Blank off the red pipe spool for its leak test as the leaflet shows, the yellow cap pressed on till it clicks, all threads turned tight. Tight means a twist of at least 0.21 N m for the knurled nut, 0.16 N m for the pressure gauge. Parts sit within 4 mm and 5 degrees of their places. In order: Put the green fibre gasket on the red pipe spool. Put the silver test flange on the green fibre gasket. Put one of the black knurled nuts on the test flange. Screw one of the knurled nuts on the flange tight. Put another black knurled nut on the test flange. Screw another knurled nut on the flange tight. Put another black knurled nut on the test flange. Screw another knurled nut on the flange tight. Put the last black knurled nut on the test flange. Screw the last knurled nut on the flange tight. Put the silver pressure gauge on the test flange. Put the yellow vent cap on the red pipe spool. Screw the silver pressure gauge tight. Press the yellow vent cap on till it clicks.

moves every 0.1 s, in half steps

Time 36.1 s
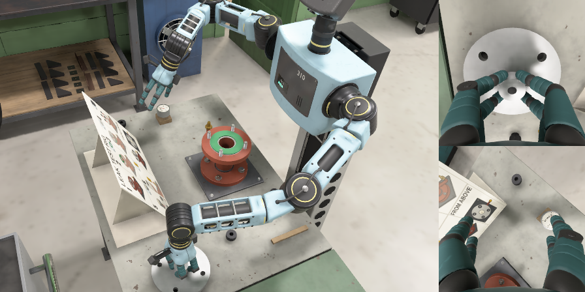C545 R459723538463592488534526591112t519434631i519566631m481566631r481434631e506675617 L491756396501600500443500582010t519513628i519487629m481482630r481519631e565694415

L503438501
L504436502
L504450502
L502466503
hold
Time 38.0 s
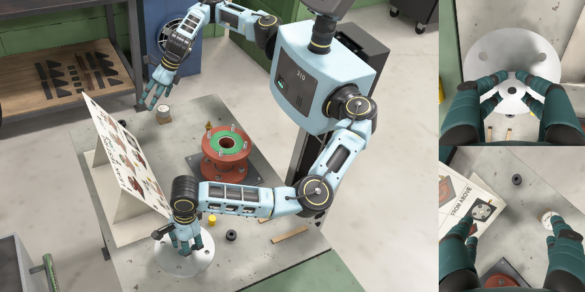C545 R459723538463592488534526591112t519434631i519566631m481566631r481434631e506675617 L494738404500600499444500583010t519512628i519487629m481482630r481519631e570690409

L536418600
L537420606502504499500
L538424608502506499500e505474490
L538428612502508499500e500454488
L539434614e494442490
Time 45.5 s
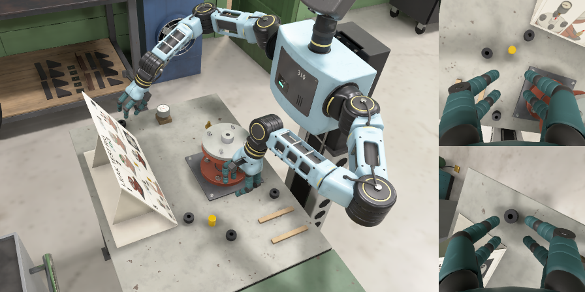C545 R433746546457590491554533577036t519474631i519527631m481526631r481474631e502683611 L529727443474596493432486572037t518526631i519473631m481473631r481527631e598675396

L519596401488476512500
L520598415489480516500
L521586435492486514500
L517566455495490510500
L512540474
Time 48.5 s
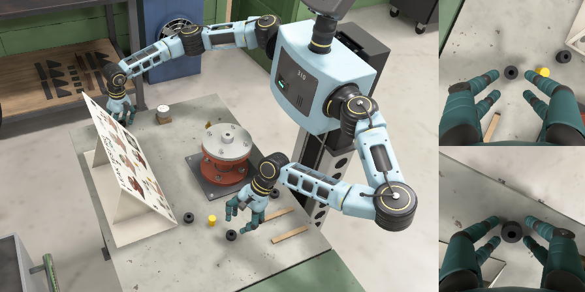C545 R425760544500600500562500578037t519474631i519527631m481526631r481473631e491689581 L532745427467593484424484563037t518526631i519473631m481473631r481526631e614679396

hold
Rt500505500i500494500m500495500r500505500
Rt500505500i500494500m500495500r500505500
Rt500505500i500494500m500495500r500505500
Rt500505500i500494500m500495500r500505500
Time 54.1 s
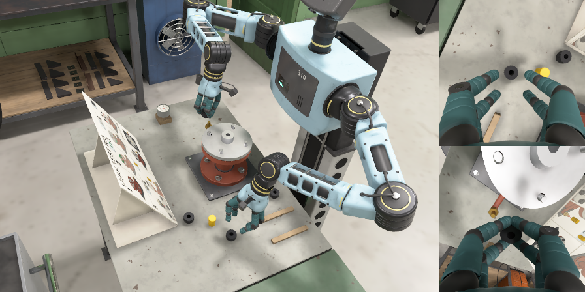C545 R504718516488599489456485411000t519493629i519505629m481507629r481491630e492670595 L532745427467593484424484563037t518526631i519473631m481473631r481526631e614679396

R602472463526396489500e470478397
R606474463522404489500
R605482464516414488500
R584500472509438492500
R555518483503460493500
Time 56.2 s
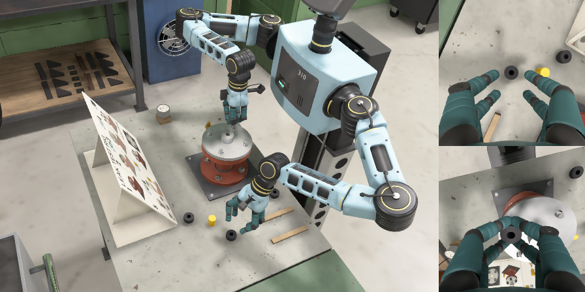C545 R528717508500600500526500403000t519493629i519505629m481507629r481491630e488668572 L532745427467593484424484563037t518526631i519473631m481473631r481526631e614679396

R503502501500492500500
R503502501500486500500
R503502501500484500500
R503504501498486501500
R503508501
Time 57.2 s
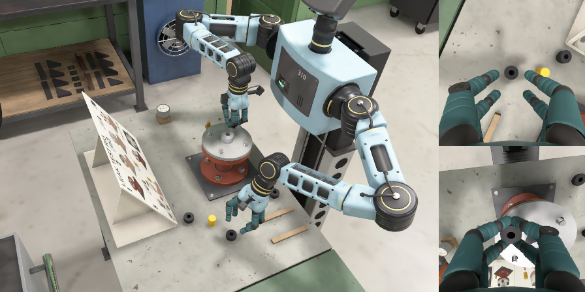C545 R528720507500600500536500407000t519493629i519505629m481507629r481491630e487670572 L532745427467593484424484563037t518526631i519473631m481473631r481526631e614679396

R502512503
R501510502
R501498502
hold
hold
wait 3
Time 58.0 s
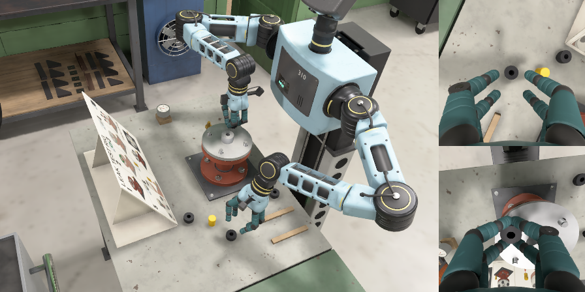C545 R528721507500600500536500407000t519493629i519505630m481507629r481491630e487671572 L532745427467593484424484563037t518526631i519473631m481473631r481526631e614679396

R503500501500522500500t499507497i500488493m500488494r500514493
R503500501500548500500t499506498i500490495m500489495r500513495
R503500501500588500500t499505498i500491495m500490495r500511495
R501500502499620498500i500492496m500491496r500510496
R502500503499640498500t499504499i500493497m500493497r500509496
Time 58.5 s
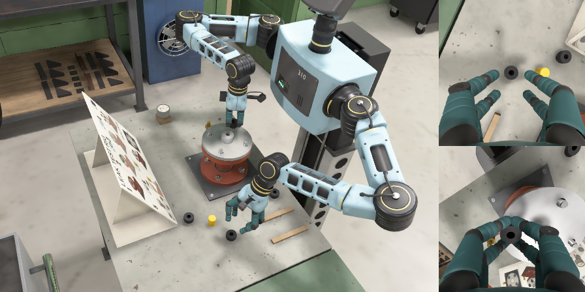C545 R528721507500600500487500401000t519493629i519506629m481507630r481491630e487670572 L532745427467593484424484563037t518526631i519473631m481473631r481526631e614679396

R502500503499650498500i500494498m500494498r500508497
R504500502500652500500t499503499i500495498e499490503
R504500502500654500500t499502499i500496498m500495498r500506498
R504500502500652500500t499501500i500498499m500496499r500504499
R504500502500652500500t499500500i500499499m500498499r500503499
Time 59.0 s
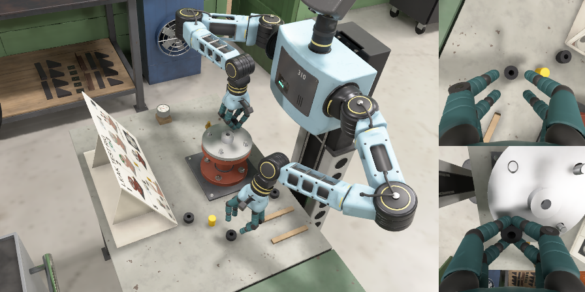C545 R527721507500600500411500454000t519493630i519507630m481509630r481491630e488669572 L532745427467593484424484563037t518526631i519473631m481473631r481526631e614679396

R504500502500652500500t499499500i500500499m500498499r500502499
R503500501500654500500m500499500r500501500
R503500501498654501500t499499501i500501500
R503500501498654501500t500501500i500497499m500496499r500503499e499494503
R503500501498654501500t500502499i500495498m500494497r500506497
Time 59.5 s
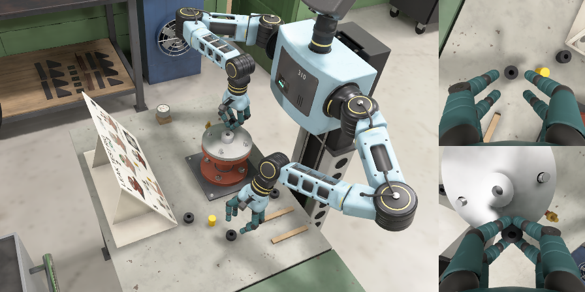C545 R528721508500600500417500556000t519493630i519508630m481510631r481491630e488669572 L532745427467593484424484563037t518526631i519473631m481473631r481526631e614679396

R503500501500654500500i500496498m500495498r500504498
R503500501500652500500t499500500i500497499m500497499r500502499
R503500501500652500500e500490500
R503500501500652500500t499501500i500496499m500495499r500504499
R503500501500654500500
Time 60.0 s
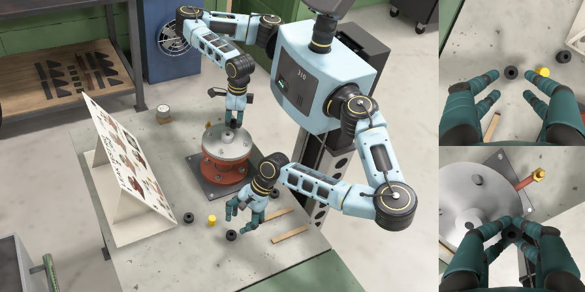C545 R528721508500600500520500598000t519493630i519508630m481509631r481491630e488667573 L532745427467593484424484564037t518526631i519473631m481473631r481526631e614679396

R503500501500654500500m500496499r500503499
R503500501500654500500t499500500i500498499m500497499r500502499
R503500501500652500500i500499499m500498499e499490503
R503500501500652500500t499499501r500501500
R503500501500652500500t499499500i500501500m500499500r500501500
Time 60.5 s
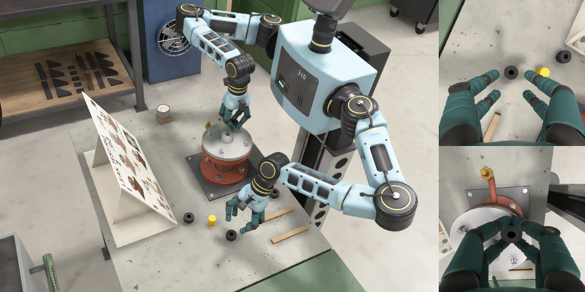C545 R528721508500600500596500529000t519492631i519508630m481509631r481490631e488665573 L532745427467593484424484563037t518526631i519473631m481473631r481526631e614679396

R503500501500654500500
R500500500500654500500m500499500
R500500500500646500500m500500499r500501500e500490500
R501500502500606500500i500499500m500499499r500501499
Rt500501500i500498500m500498499r500502499
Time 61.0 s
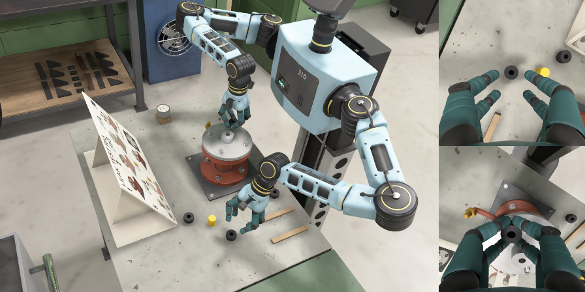C545 R528721508500600500579500438000t519491630i519508630m481509630r481490631e488664572 L532745427467593484424484563037t518526631i519473631m481473631r481526631e614679396

R501500502t500502500i500497499m500496499r500504498
R501500502499506498500t499503499i500495498m500494498r500506498
Ri500496498m500495498r500505498
Rt499501500i500498499m500497499r500504499
R501500502500500500500i500499500m500498500r500502499
R501500502500496500500t499499500i500499500m500499500r500501499
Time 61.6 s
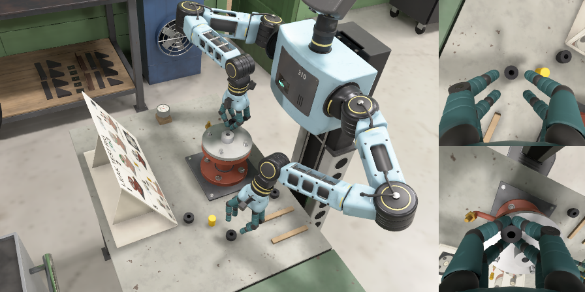C545 R528721507500600500575499434000t519492631i519508630m481509630r481490631e488664573 L532745427467593484424484563037t518526631i519473631m481473631r481526631e614679396

R501500502500490500500t499496500i500504500m500503500r500498500
R501500502500462500500t499492500i500508500m500507500r500494500
R501500502500422500500t499491501i500510501m500509501r500493501
R501500502501384502500t500492501i500509501m500509501r500492501
R501500502498362501500t500495500r500495500
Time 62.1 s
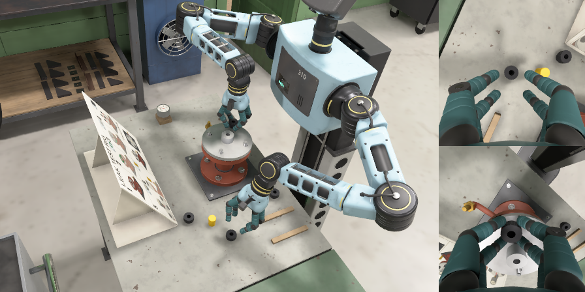C545 R528721507500600500593500464017t518483631i519516631m481516631r481484631e488664573 L532745427467593484424484563037t518526631i519473631m481473631r481526631e614679396

R502500503498354501500t500498500i500502500m500502500r500498500
R502500503500352500500t500501500e500504500
R502500503501352502500i500499500
R501500502501352502500
R501500502500352500500
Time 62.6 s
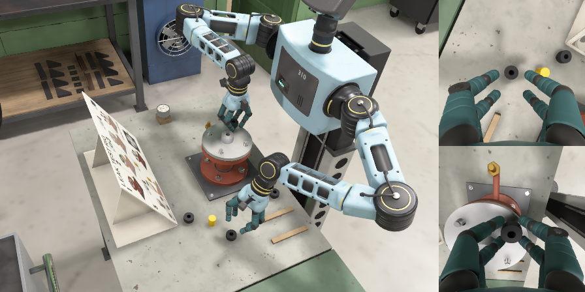C545 R528721508500600500579500562019t519482631i519518631m481518631r481482631e488666572 L532745427467593484424484563037t518526631i519473631m481473631r481526631e614679396

R501500502500352500500
R501500502500354500500
R501500502498354501500
R501498502498352501500e499502506
R502498503500352500500
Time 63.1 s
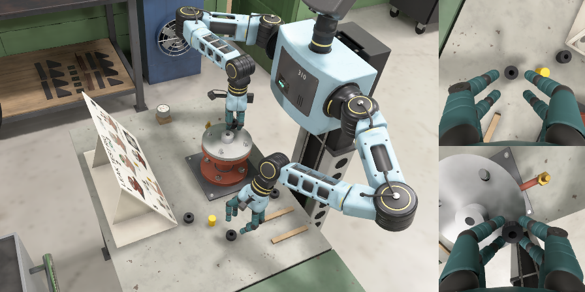C545 R528721507500600500498500600019t519482631i519518631m481518631r481482631e488668572 L532745427467593484424484563037t518526631i519473631m481473631r481526631e614679396

R502498503500352500500
R501500502500352500500
R501500502500352500500
R501500502500352500500
R502500503500352500500e499502503
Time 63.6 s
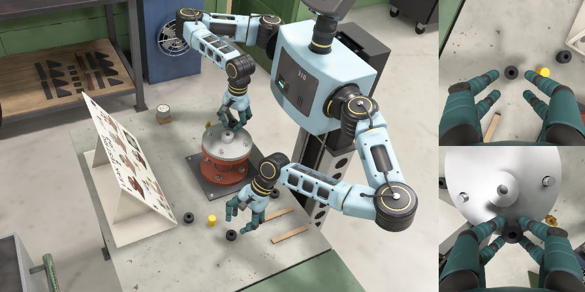C545 R528721507500600500408500539019t519482631i519518631m481518631r481482631e488669572 L532745427467593484424484563037t518526631i519473631m481473631r481526631e614679396

R502500503500352500500
R501500502500352500500
R501500502500352500500
R501498502500352500500
R501498502500354500500
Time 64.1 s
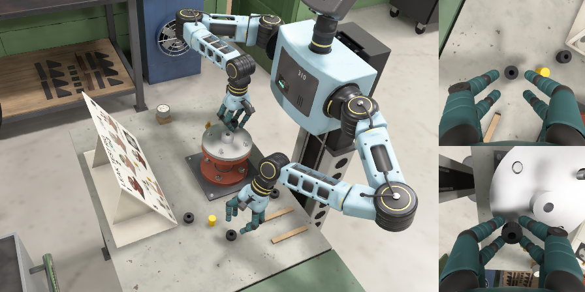C545 R528721507500600500420500440019t519482631i519518631m481518631r481482631e487670572 L532745427467593484424484563037t518526631i519473631m481473631r481526631e614679396

R501498502500354500500
R501500502500352500500e500504500
R501500502500352500500
R500500504500352500500
R500500504500378500500
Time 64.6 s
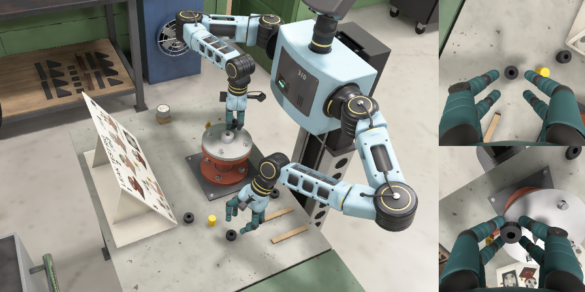C545 R528721507500600500511500401019t519482631i519518631m481518631r481482631e488671572 L532745427467593484424484563037t518526631i519473631m481473631r481526631e614679396

R502500503500422500500
R501500502
R501500502500488500500
hold
hold
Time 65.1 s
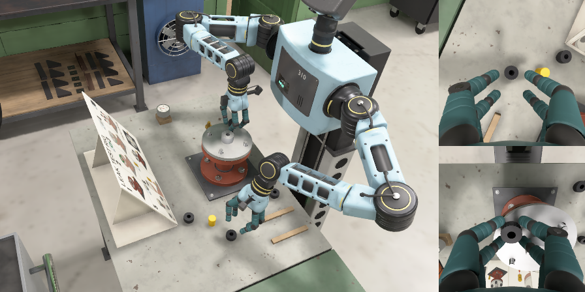C545 R528721508500600500544500410019t519482631i519518631m481518631r481482631e488672573 L532745427467593484424484563037t518526631i519473631m481473631r481526631e614679396

hold
R501498502500504500500t500505500i500495500m500495500r500505500
R501498502500512500500
R503498501500530500500t500505500i500495500m500495500r500505500
R503500501500554500500t500504500i500495500m500495500r500505500
R501500502500590500500t500503498i500496498m500496498r500504498e499492498
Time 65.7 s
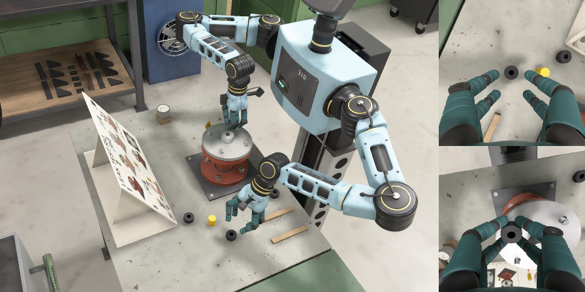C545 R528721507500600500526500404008t519487632i519512631m481513631r481488631e488671572 L532745427467593484424484563037t518526631i519473631m481473631r481526631e614679396

R501500502500620500500t500506497i500492496m500491496r500508496
R501500502500642500500t500509496i500488494m500487494r500512494
R504498502500650500500t500511496i500486494m500485494r500514494
R504498502501654502500t500510496i500486494m500486494r500515494
R504498502501654502500
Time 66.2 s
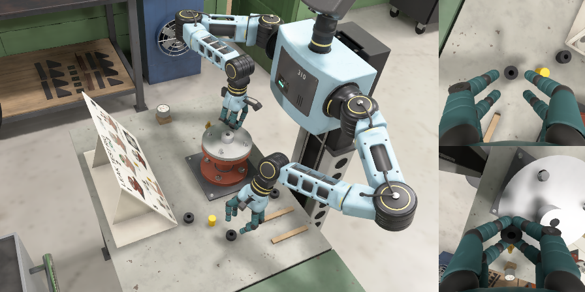C545 R527721508500600500434500425000t519493629i519508629m481508629r481492630e487670572 L532745427467593484424484564037t518526631i519473631m481473631r481526631e614679396

R503498501498654501500e502488499
R503498501498654501500t499508497i500486494m500487494
R503498501498654501500r500514493
R503498501500656500500
R503498501500656500500
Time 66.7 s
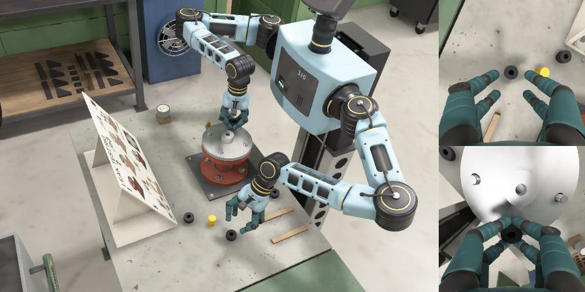C545 R527721508500600500401500513000t519493629i519508630m481508629r481492630e488669572 L532745427467593484424484563037t518526631i519473631m481473631r481526631e614679396

R503498501500656500500t499507497i500488494m500488495r500512494
R503498501498654501500t499506498i500489495m500490496r500511495
R503498501498654501500t499505498i500490496m500491496r500509496e499490503
R503498501498654501500i500491496m500492496
R502498499500654500500t499504498i500493497m500493497r500507497
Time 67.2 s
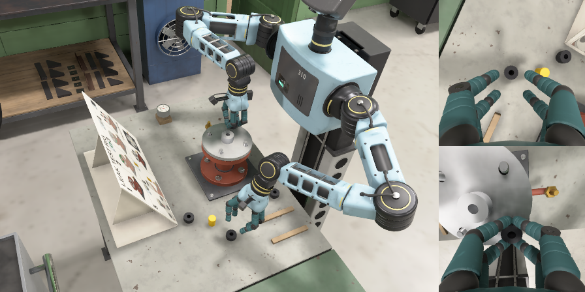C545 R528721508499600500476500597000t519493630i519508630m481508630r481492630e488668572 L532745427467593484424484563037t518526631i519473631m481473631r481526631e614679396

R502498499500654500500t499503499i500494498m500495498r500506498
R502498499500654500500t499502499i500495498m500496498r500505498
R503498501500656500500i500495498r500504498e500490500
R503498501500656500500t499501500i500496499m500496499r500503499
R503498501498656501500m500497499
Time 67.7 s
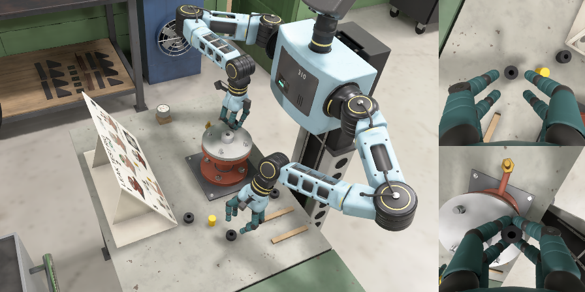C545 R528721508500600500575500566001t519492630i519509631m481509630r481491630e488666572 L532745427467593484424484563037t518526631i519473631m481473631r481526631e614679396

R503498501498654501500
R502498499498654501500i500497499r500503499
R502498499499654498500t499501500i500498499m500498500r500502499e501490502
R500498500499654498500t499500500m500499500
R500500500500648500500i500499500r500501500
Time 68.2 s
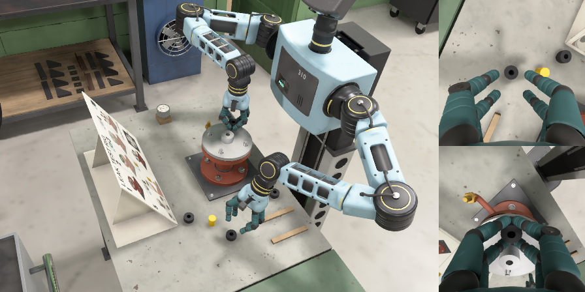C545 R528721508500600500594500465001t519491631i519509631m481509631r481491631e488665572 L532745427467593484424484563037t518526631i519473631m481473631r481526631e614679396

R501500502500606500500
R501498502500560500500i500499500m500499500
Rt499500500i500500499m500501500
hold
Rr500501500
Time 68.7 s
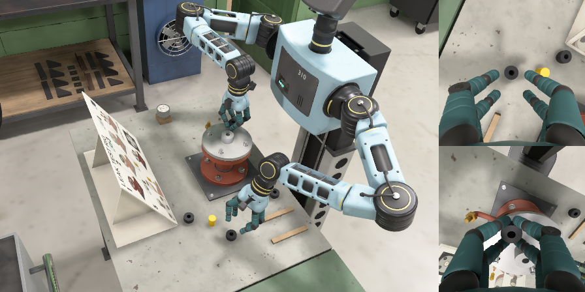C545 R528721508500600500575500434002t519491631i519509630m481510631r481491631e488664572 L532745427467593484424484563037t518526631i519473631m481473631r481526631e614679396

hold
R503500501500496500500t500499500i500501500r500499500
R503500501500490500500t500496501i500504501m500504501r500496500
R503500501500462500500t499492501i500507501m500507501r500493500
R501498502500422500500t499492500i500508501m500508501r500492500
R501498502500384500500t499493499i500507500m500506500r500493500
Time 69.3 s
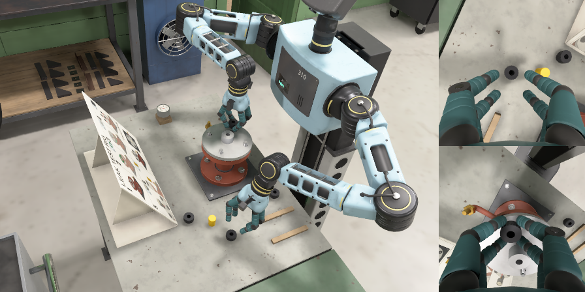C545 R528721507500600500586500448014t519485632i519514631m481515631r481485631e488664572 L532745427467593484424484563037t518526631i519473631m481473631r481526631e614679396

R501500502500364500500i500504500
R501500502500354500500t500499500r500499500e500502500
R501500502500352500500
R502498503500352500500
R502500503500352500500t500501500
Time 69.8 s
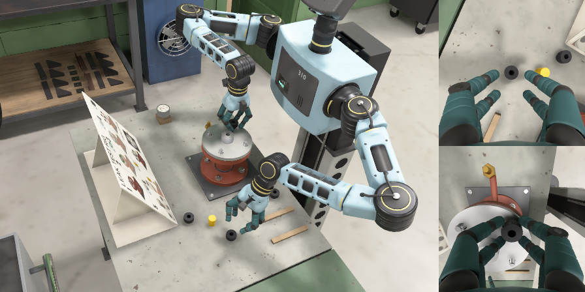C545 R528721507500600500585500553020t518482631i519518631m481518631r481482631e488666572 L532745427467593484424484563037t518526631i519473631m481473631r481526631e614679396

R502500503500352500500
R499500503500352500500
R501500502500352500500
R501500502500352500500
R501498502498352501500e502500499
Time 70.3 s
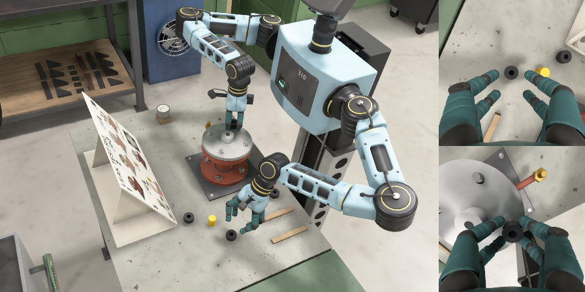C545 R528721507500600501497499600020t518482631i519518631m481518631r481482631e488668572 L532745427467593484424484563037t518526631i519473631m481473631r481526631e614679396

R501498502500352500500
R502498503500352500500
R502500503500352500500
R501500502500352500500
R499500503500354500500
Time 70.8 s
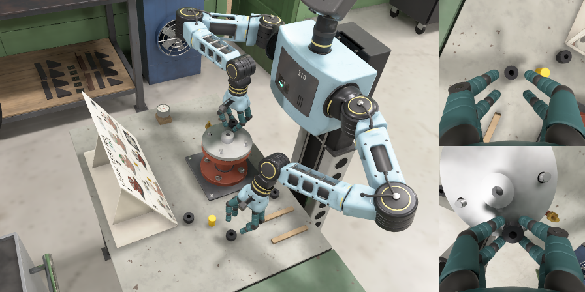C545 R528721507499600500412499548020t518482631i519518631m481518631r481482631e488669572 L532745427467593484424484563037t518526631i519473631m481473631r481526631e614679396

R501500502500354500500
R502500503500352500500e499502506
R502500503500352500500
R501498502500352500500
R501498502502352499500
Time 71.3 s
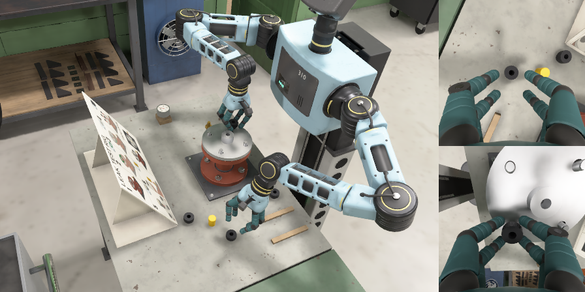C545 R528721507499600500414499449020t518482631i519518631m481518631r481482631e488669572 L532745427467593484424484563037t518526631i519473631m481473631r481526631e614679396

R501498502502352499500
R501500502502352499500
R501500502500352500500
R501500502500352500500e500502500
R501500502500352500500
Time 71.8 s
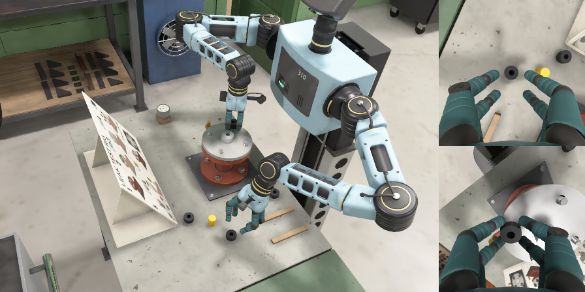C545 R528721507500600500501500400020t518482631i519518631m481518631r481482631e487671572 L532745427467593484424484563037t518526631i519473631m481473631r481526631e614679396

R502500503500378500500
R502500503500422500500
hold
R501500502500488500500
hold
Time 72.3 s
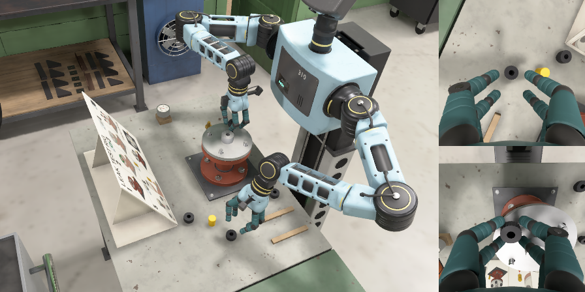C545 R528721507500600500544500410020t518482631i519518631m481518631r481482631e487671572 L532745427467593484424484563037t518526631i519473631m481473631r481526631e614679396

hold
hold
R502498503500506500500t500505500i500495500m500495500r500505500
R502498503500512500500
R501498502500530500500t500505500i500495500m500495500r500505500
R501500502500552500500t500504500i500495500m500495500r500505500
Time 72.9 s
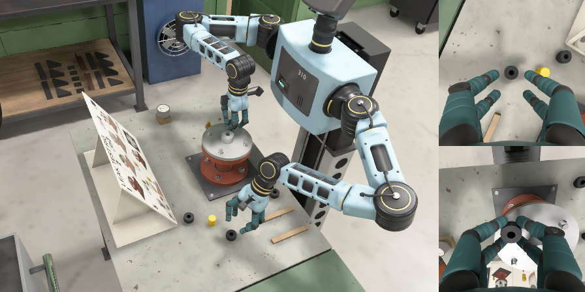C545 R528721507500600500539500408011t518486631i519514631m481514631r481486631e487671572 L532745427467593484424484563037t518526631i519473631m481473631r481526631e614679396

R501500502500588500500t500504499i500495498m500495498r500506498
R501500502500620500500t500508496i500489495m500489495r500511495e500494500
R501500502498642501500t500511495i500485493m500483492r500516492
R501498502498652501500t500512495i500484493m500483492r500516492
R504498502498654501500t500510496m500486494r500515493
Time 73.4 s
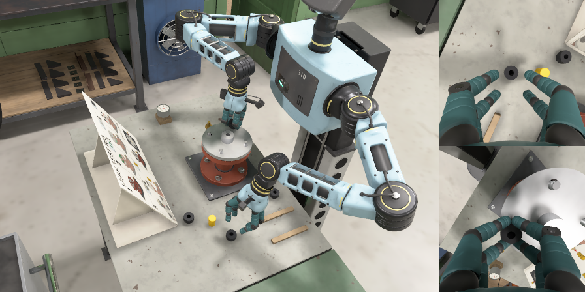C545 R527721507500600500461500408000t519491629i519508629m481507629r481492629e487670572 L532745427467593484424484563037t518526631i519473631m481473631r481526631e614679396

R504498502500654500500i500487494
R504498502500654500500e499490503
R503498501500654500500
R503498501498654501500
R503498501498654501500
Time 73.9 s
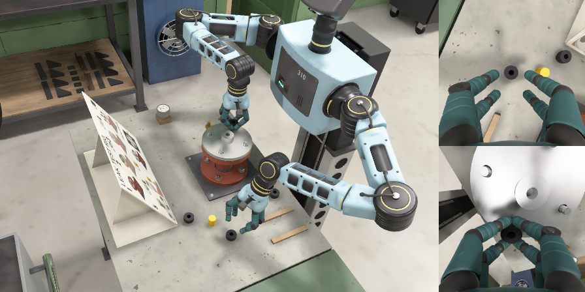C545 R527722508500600500400500502000t519493629i519508629m481507629r481492630e488669572 L532745427467593484424484564037t518526631i519473631m481473631r481526631e614679396

R503498501498654501500
R503498501500654500500
R503498501500656500500e500492500
R503498501500656500500
R503498501498654501500
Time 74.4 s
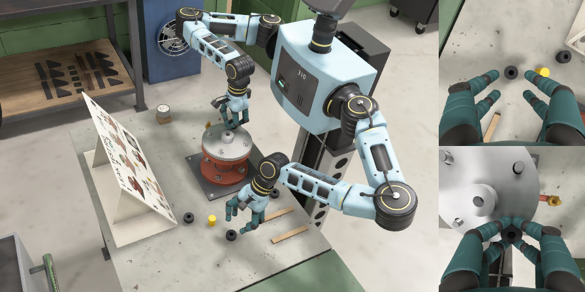C545 R528722508500600500455500590000t519493629i519508629m481507629r481492630e488668572 L532745427467593484424484563037t518526631i519473631m481473631r481526631e614679396

R502498499498654501500
R502498499500654500500
R502498499500654500500e501490497
R502498499500654500500
R502498499500654500500
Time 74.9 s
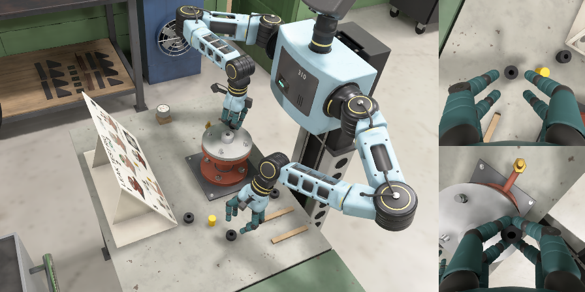C545 R528722508500600500558500582000t519493629i519508629m481507629r481492629e488667572 L532745427467593484424484563037t518526631i519473631m481473631r481526631e614679396

R502498499500656500500
R500498500500656500500
R501498502500654500500e501490502
R501498502500654500500
R501498502500654500500
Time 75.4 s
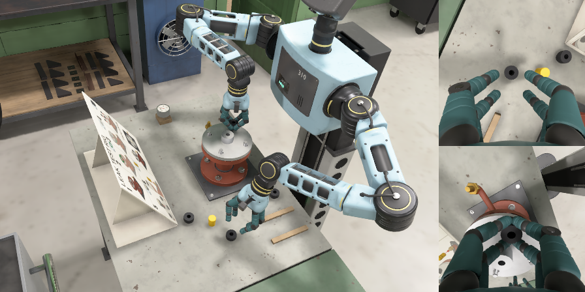C545 R528722508500600500599500487000t520493629i519508629m481507629r481492630e488666573 L532745427467593484424484563037t518526631i519473631m481473631r481526631e614679396

R501498502500648500500
R501498502500606500500
R501498502500560500500
hold
Rt499504498i500491496m500492496r500509496
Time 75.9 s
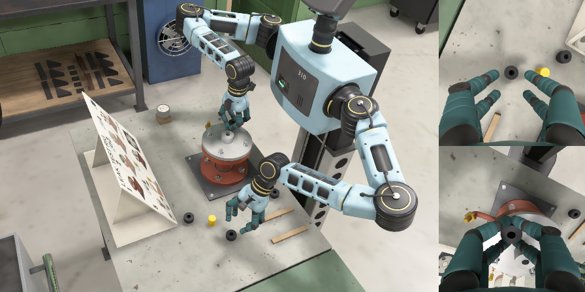C545 R528722507500600500576500434000t520493629i519508629m481507629r481492630e488665573 L532745427467593484424484563037t518526631i519473631m481473631r481526631e614679396

hold
hold
R501498502500492500500t499503499i500493497m500494497r500508496 L494508499504500491500
R501498502500480500500t499498500i500500499m500501499r500501499 L487518494509500480500
R501498502500442500500t499491502i500508501m500509502r500492501 L478528490517500466500
R501498502500402500500t499489502i500511502m500512502r500490501 L475534490522500456500
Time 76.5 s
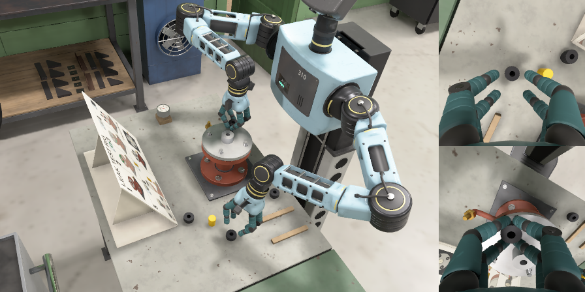C545 R528722507500600500582500443004t519490630i519510630m481509629r481490630e488665572 L530748426475596487423488563037t518526631i519473631m481473631r481526631e609680395

R501498502500370500500t499490502i500511502m500512502r500490501e501500497 L476544491522500456500
R501498502500358500500t500493501i500508501m500509501 L482552494520500460500
R502498503500354500500t500498500i500503500m500503500r500497500 L489554497514500473500
R502500503500352500500t500501500r500499500 L497548499
R502500503500352500500i500499500m500499500r500501500 L500530500
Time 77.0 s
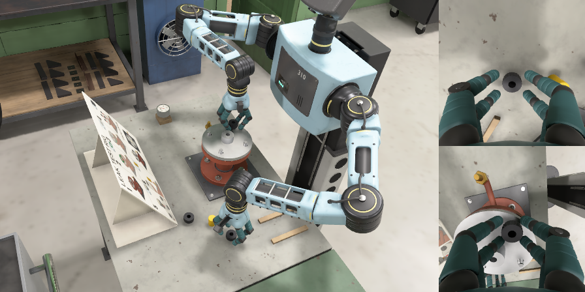C545 R528721507500600500594500534024t519480631i519520631m481520631r481480631e488666572 L527758424500600500422500562037t518526631i519473631m481473631r481526631e596684397

R502500503500352500500m500499500
R501498502500352500500 L501504502
R501500502500352500500
R501500502500352500500e500500500
R501500502500352500500
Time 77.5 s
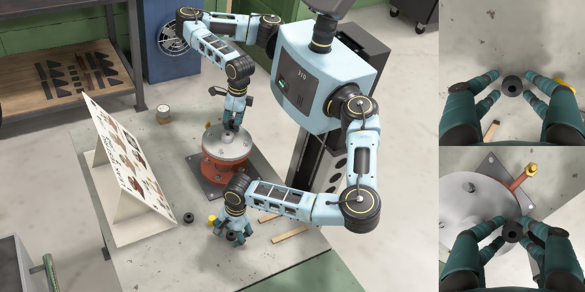C545 R528722507500600501528499596022t518481631i519519631m481519631r481481631e488668572 L527760424500600500422500562037t518526631i519473631m481473631r481526631e596685397

R502498503500352500500
R501498502500352500500
R502498503499352498500
R501500502499352498500
R501500502499354498500e499504506
